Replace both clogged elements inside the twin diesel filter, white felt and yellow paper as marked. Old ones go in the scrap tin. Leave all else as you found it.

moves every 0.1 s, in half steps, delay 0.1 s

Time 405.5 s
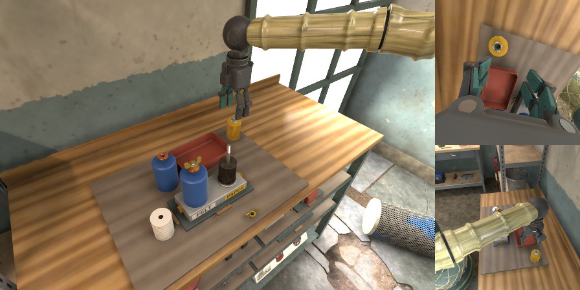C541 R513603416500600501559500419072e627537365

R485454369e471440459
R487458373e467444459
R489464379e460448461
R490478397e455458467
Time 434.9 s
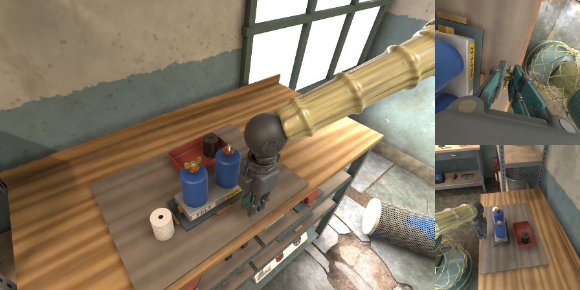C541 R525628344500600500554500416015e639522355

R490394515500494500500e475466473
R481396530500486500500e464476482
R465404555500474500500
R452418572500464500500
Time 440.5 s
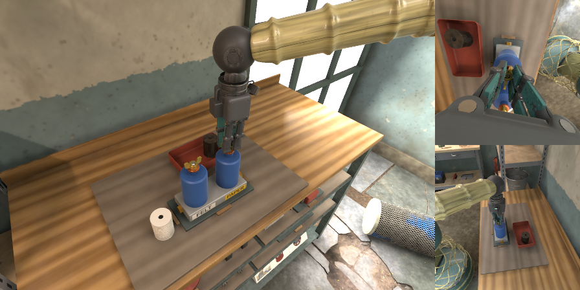C541 R508598368500600500533500406015e631518352

R504504502500616500500e429442440
R504502502502616499500
R502502503501616497500e419444430
R502502503501616497500
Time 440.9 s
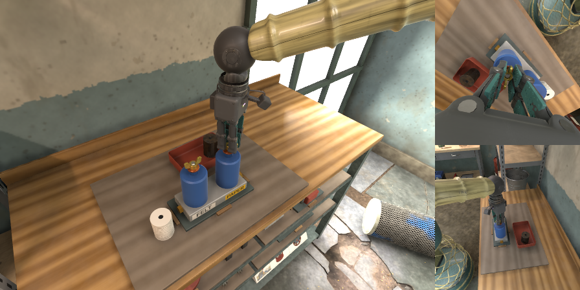C541 R508598368499600500449499414015e626506341

R503502505501614497500
R505500504501614497500e408454420
R505500504501616497500
R505500504502616499500e401462412
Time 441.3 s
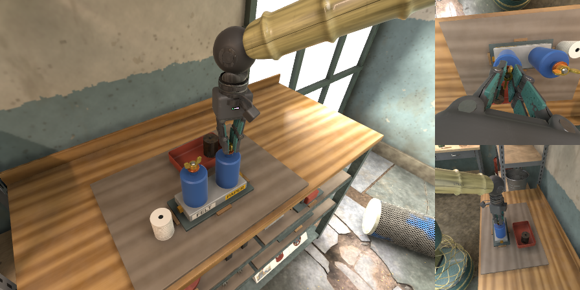C541 R508598368500600499401500483015e617496327

R505498504501616497500
R503498505501612497500
R503498505501594497500e403484418
R505498504503568498540
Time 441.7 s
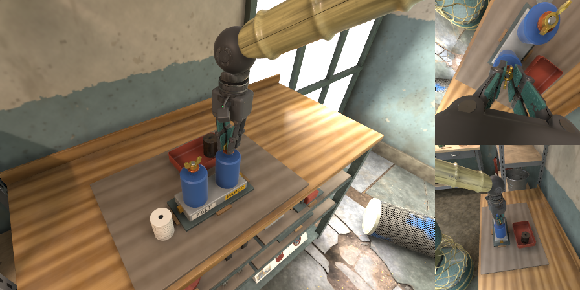C541 R508598367499600499422500562015e604488310

R505498504502516499540
R501500502500464500535
R502504503500422500500e507520547
R502504503500394500500
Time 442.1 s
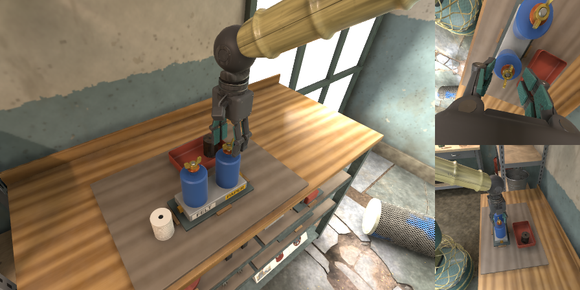C541 R508598368500600500421500562056e601487307

R503504501500384500500e523536570
R503504501500382500500
R501504502498382501500
R501502502498382501500e509546569
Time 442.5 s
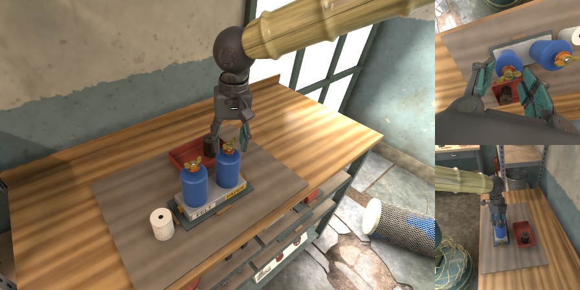C541 R508598368500600500402500479056e614494323

R501504502499382503500
R504504502499382503500e498552564
R504504502498382501500
R501504502500384500500e483552554
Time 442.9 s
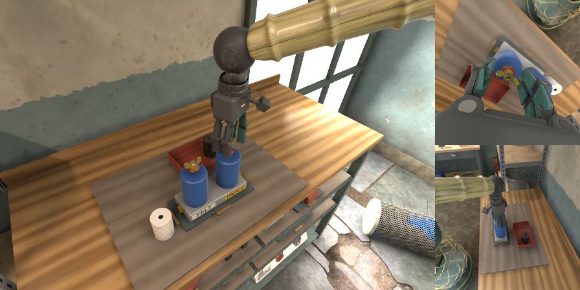C541 R508598368500600500455500411056e624504339

R501504502500386500500
R501504502498388501500
R501502502498404501500e472542535
R503502501498428501460
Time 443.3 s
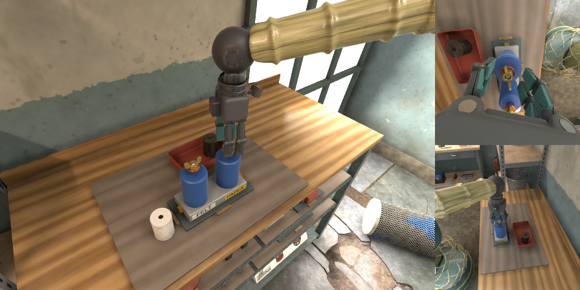C541 R508598368500600500537500407056e630516351

R503504501498478501460
R501504502500530500460
R501500502502574499481e442460465
R502500503502600499500
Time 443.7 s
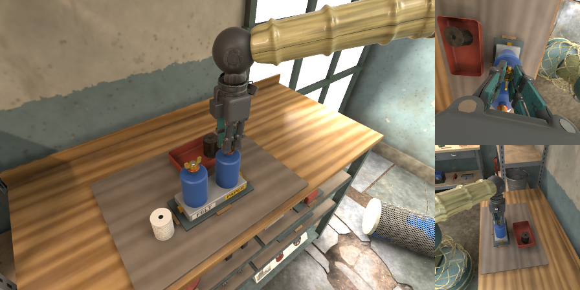C541 R508598368500600500540500408016e631519353

R504500502500614500500e433442442
R504500502500618500500
R502498503501618497504e421440430
R502498503501618497500
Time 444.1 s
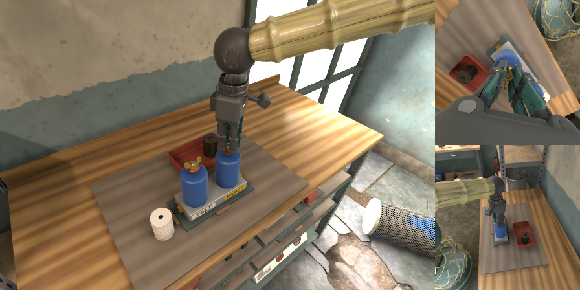C541 R508598368499600500458499409015e627508343

R503498505501620497500e414444421
R505498504502620499500
R505496504502618499500e406452412
R505496504501618497500
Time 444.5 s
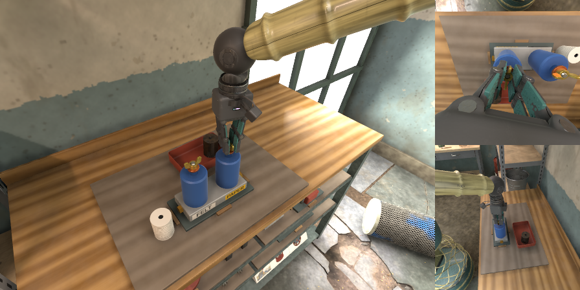C541 R508599368499600499403499476015e618497329

R505496504501618497500e395464406
R505496504501618497500
R505494504503602498500e402480414
R505494504503580498500
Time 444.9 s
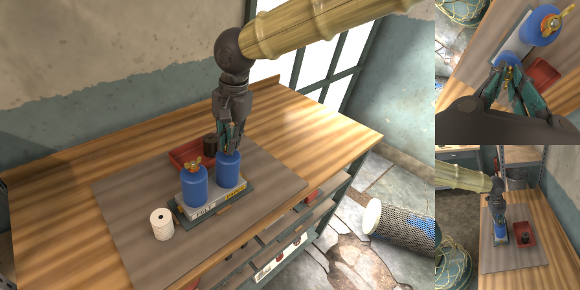C541 R508599367499600499419500559015e605489312

R505494504502548499500
hold
R505494504500504500500
hold
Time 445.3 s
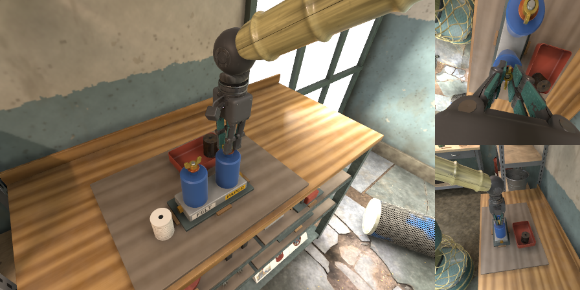C541 R508599367500600500440500580015e598487304

R505494504502498499540
R504494502502478499500
R501496502500454500500
R501504502500424500500
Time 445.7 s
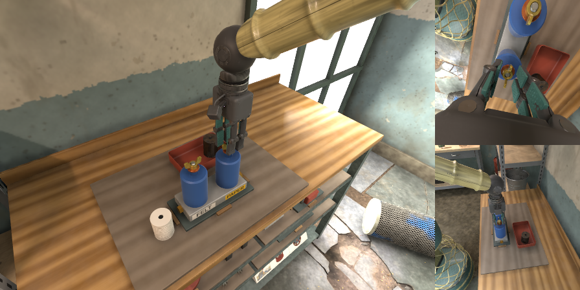C541 R508598367500600500432500573044e599487305

R501506502500398500500e518528561
R503504501500386500500
R504502502498382501500
R501502502498382501500e513544573
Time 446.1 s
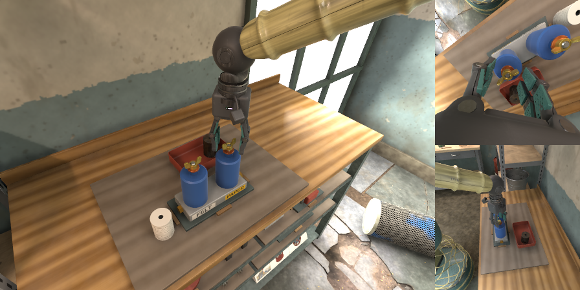C541 R508598368500600500400500506055e610491318

R501504502498382501500
R502504503498384501500e505550567
R504504502499384503500
R504504502499382503500e493552558
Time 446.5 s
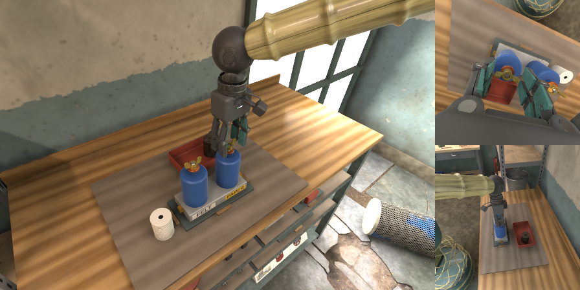C541 R508598368500600500432500426055e622501335

R504504502500382500500
R502504503500384500500e480552552
R501504502498386501500
R504504502498400501500e474546539
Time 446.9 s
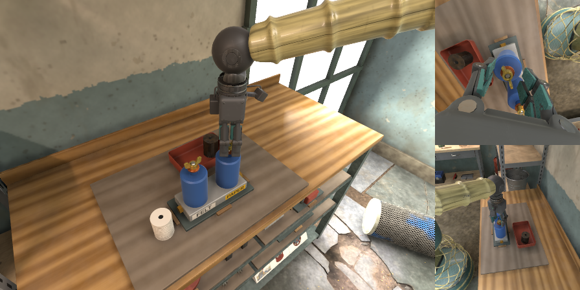C541 R508598368500600500514500401055e629513348

R504502502499422503460
R501502502500468500460
R500502500500520500460
R500502500500566500480e444464468
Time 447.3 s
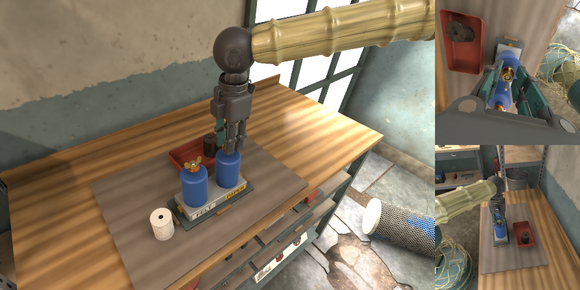C541 R508598368500600500552500415018e632521355

R502502503500596500500
R504502502499612498500e432442445
R503502501501618497494
R501500502501618497500e422440432
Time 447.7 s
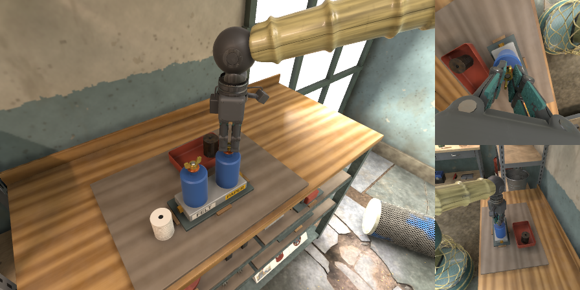C541 R508598368500600499483499401015e629512347

R501500502501618497500
R501500502501618497500e416446424
R501500502502618499500
R501500502502618499500e408452415
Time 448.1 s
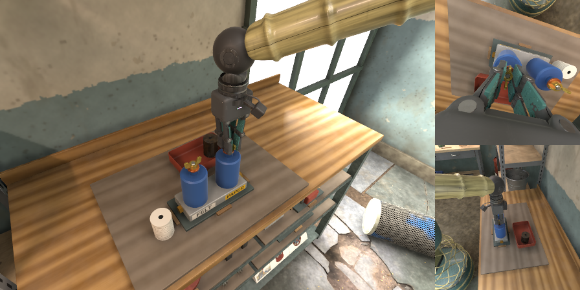C541 R508598368500600499413500451015e621501334

R501498502501618497500
R501498502501618497500e398462407
R501498502502618499500
R501498502502606499500e402478414
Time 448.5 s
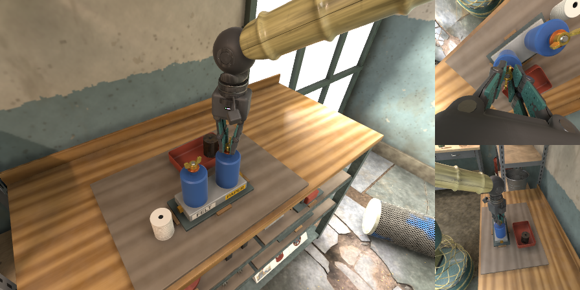C541 R508599367500600499407500537015e609491318

R501496502502586499540
R501496502500540500500
R503498501500484500500
R505504504500436500500
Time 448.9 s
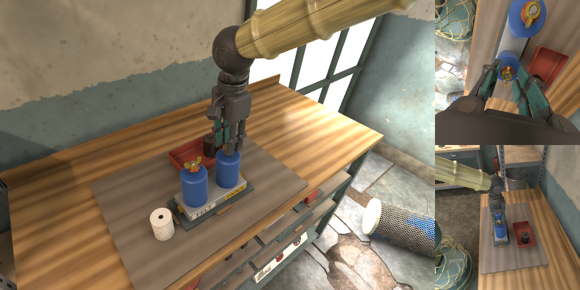C541 R507598367500600500433500575047e600487306

R506506506500402500500e516526558
R504504502500386500500e524534572
R504502502500382500500
R503502501500382500500e513542569
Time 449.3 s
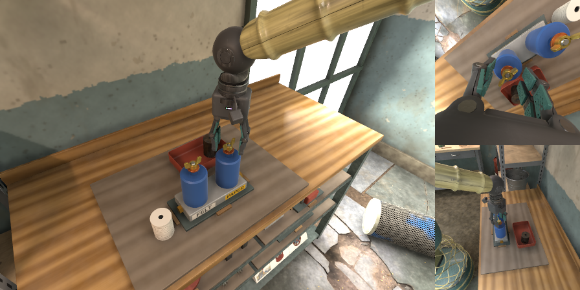C541 R508598368500600500401500511055e610491318

R501504502498382501500
R502504503498382501500
R502504503498382501500e498552564
R503504501499384503500
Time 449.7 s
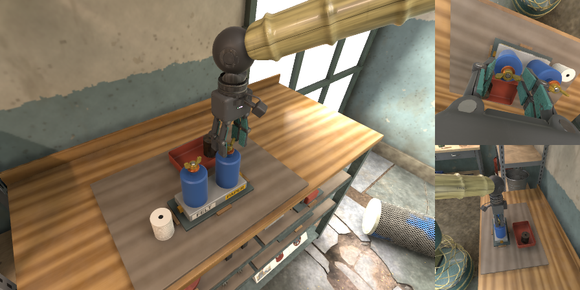C541 R508598368500600500429500429055e621501334

R504504502499382503500e489554556
R501504502498384501500
R501504502500386500500e475552548
R501504502500398500500
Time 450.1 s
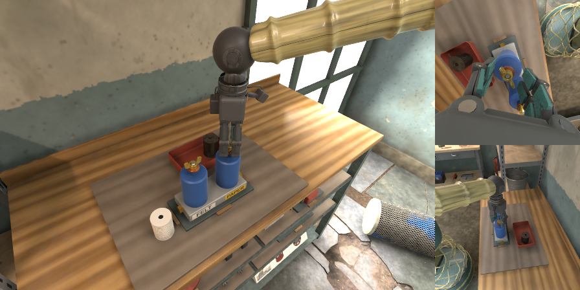C541 R508598368500600500509500400055e629513348

R504504502498416501500
R504502502498456501460
R501502502500510500460e454492493
R500502500500558500460e445470474
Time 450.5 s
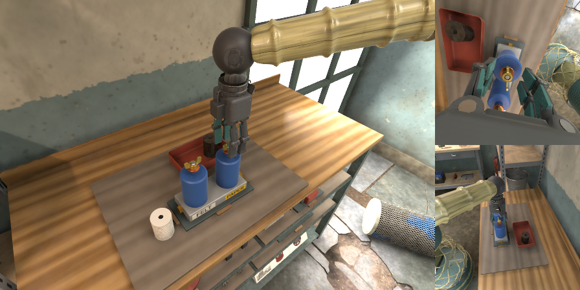C541 R508598368500600500553500415049e632521355

R502502499500590500470
R504502502502608499500e435442446
R504500502501616497500
R503500501499620498500e423440434
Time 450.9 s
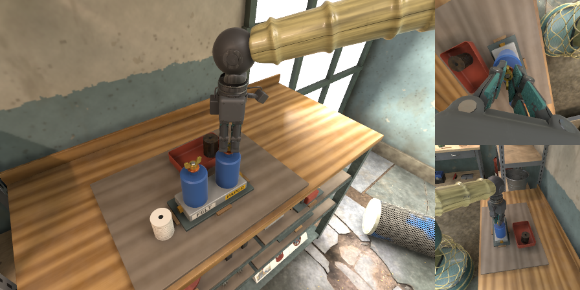C541 R508598368500600500488500401016e629513348

R503500501502620499494
R503500501502618499500e416444424
R503498501501618497500
R501498502499618498500e407452418
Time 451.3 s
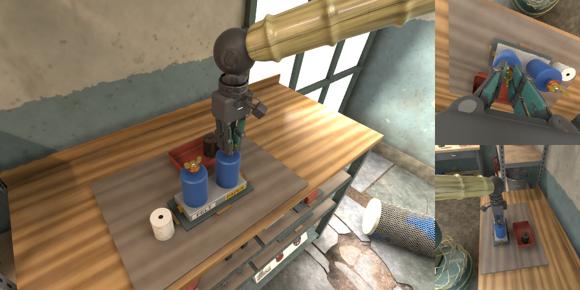C541 R508599368499600500415499447016e622501335

R501498502501618497500
R501498502501618497500e400462410
R501498502501618497500
R501496502501608497500
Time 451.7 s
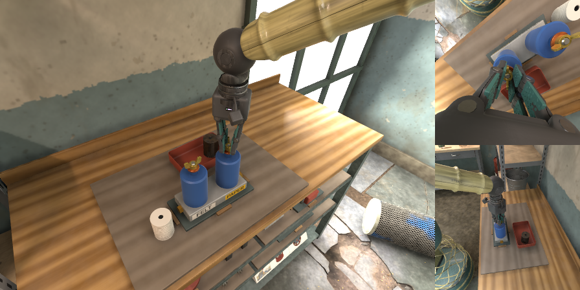C541 R508599367500600500406500533016e610492319

R501496502502590499500e409486426
R501496502502562499500
R501496502500528500500
hold
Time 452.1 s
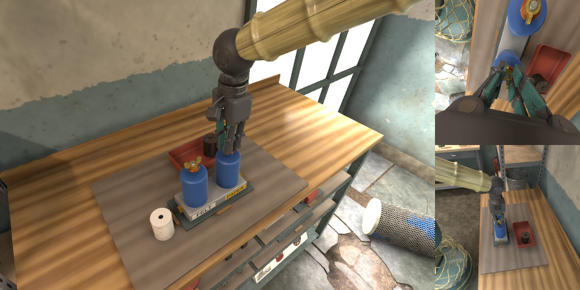C541 R508599367500600500439500579016e599487306

R501496502500500500500
hold
R501496502500488500540
R501496502500466500500
R503498501500438500500
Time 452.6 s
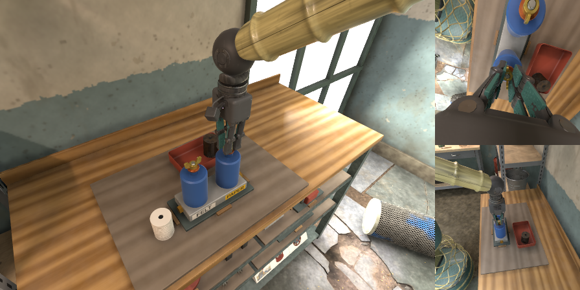C541 R508599367500600500438500578017e599487306

R505504501498408501500e518524557
R505506504498388501500
R505504504498382501500e522540573
R503504501498382501500
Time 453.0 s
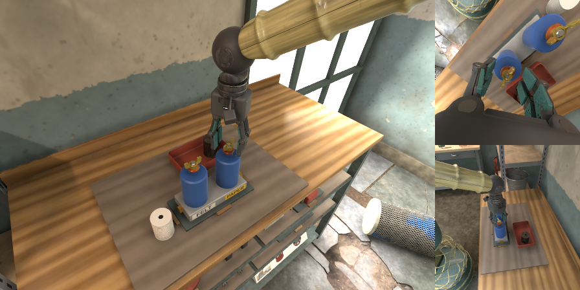C541 R508598367500600500403500526056e610491318

R501504502499382503500e510546568
R502504503499382503500e505548567
R504504502500382500500e498552564
R501502502500382500500
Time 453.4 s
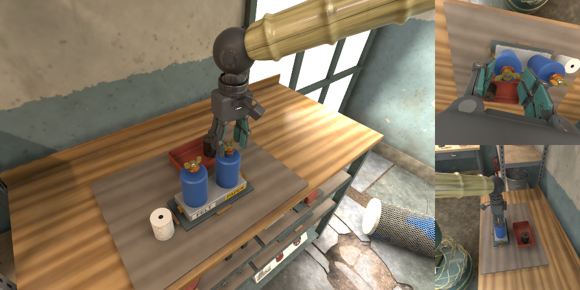C541 R508598368500600500419500441056e622501335

R501504502498382501500
R501504502498384501500e485552553
R504504502499386503500
R504504502499394503500e475548540
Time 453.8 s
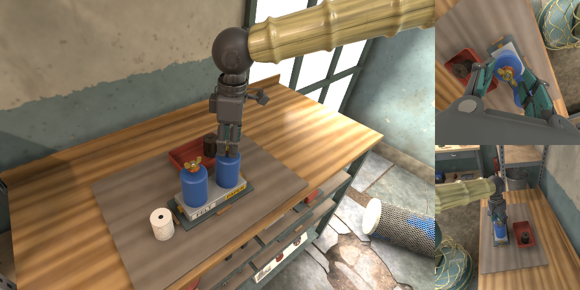C541 R508598368500600500494500400056e629513348

R503504501498412501500
R501502502500446500460
R501502502500498500460
R503502501500548500460e447474478
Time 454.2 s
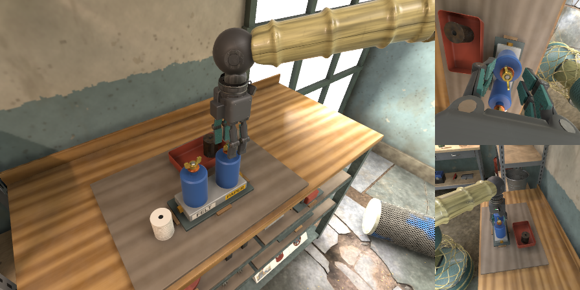C541 R508598368500600500555500416054e632522355

R503502501500586500472
R501502502501608497500e434444451
R501500502501616497500
R502500503502618499493e426438434
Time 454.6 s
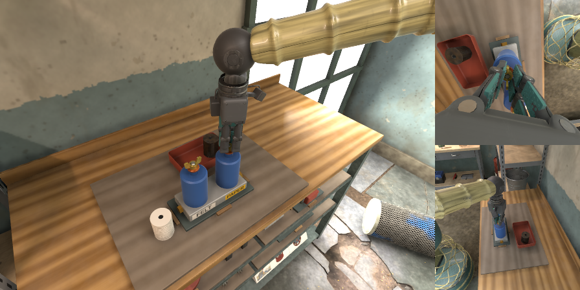C541 R508599368500600500503500400016e629515350

R504500502502620499500
R502500503501620497500e418442425
R503500501501618497500
R503498501501618497500e409450417
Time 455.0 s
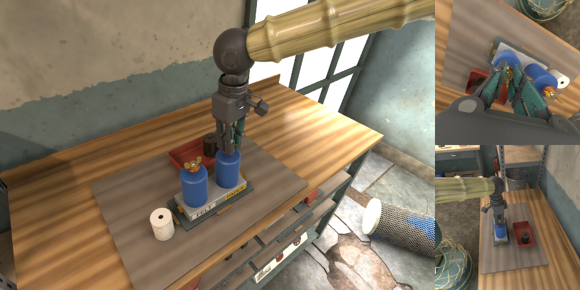C541 R508599368500600500424500435016e623503337

R503498501501618497500
R503498501501618497500
R503498501501618497500e396464408
R501496502501612497500
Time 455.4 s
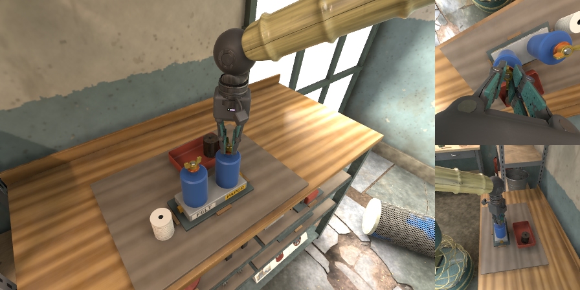C541 R508599367499600500402499518015e611492320

R501496502499594498500
R501496502500562500540e426494446
R503496501502506499500
R503498501500454500500
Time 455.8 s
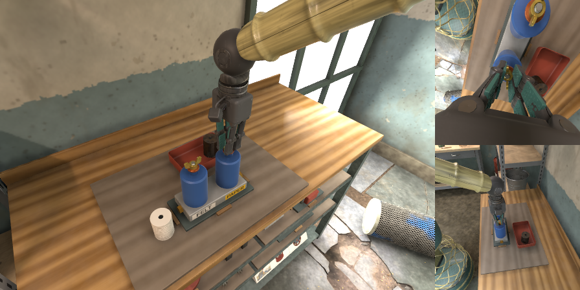C541 R508599367500600500435500576017e601487307

R504504502500414500500e510524552
R503506505500390500500
R505504504500382500500e521540574
R503502501498382501500
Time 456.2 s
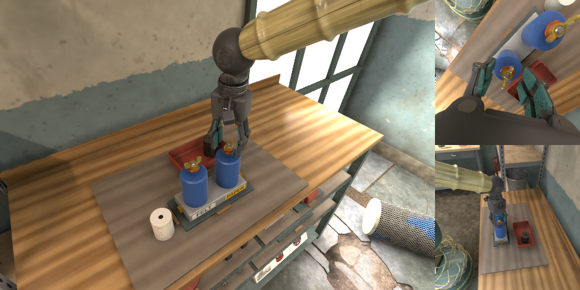C541 R508599367500600500405500530056e609491318

R504504502498384501500
R502504503498382501500e502548566
R501504502500382500500e498552567
R502504503500382500500
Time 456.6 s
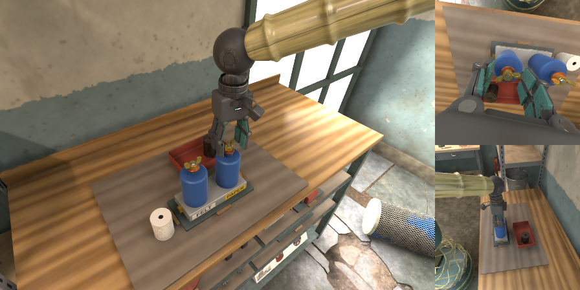C541 R508599368500600500417500445056e621501334

R504504502498382501500e489554556
R503502501498384501500
R502504503499386503500e479552547
R501504502499390503500
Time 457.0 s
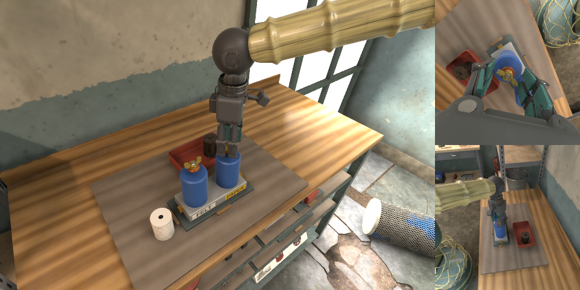C541 R508598368500600500490500400056e628513348

R503504501498408501500e468540533
R503502501500436500460
R501502502500488500460
R501502502500540500460e447476481
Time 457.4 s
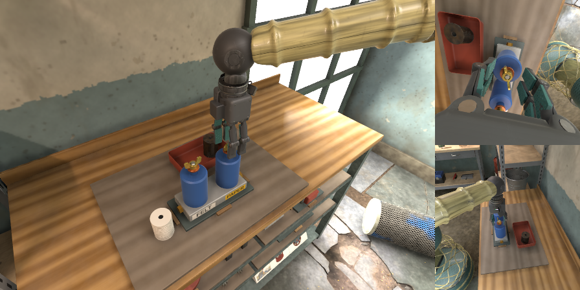C541 R508599368500600500555500416056e632522356

R503502501500580500500
R503502501500604500500e436446452
R502500499499614498460
R501502502501616497476e428442438
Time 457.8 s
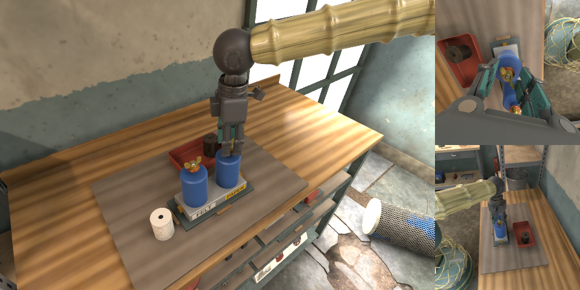C541 R508599368500600500507500400034e630515350

R501500502502618499500
R501500502502618499500e420442429
R501500502501618497493
R501500502501618497500e413448419
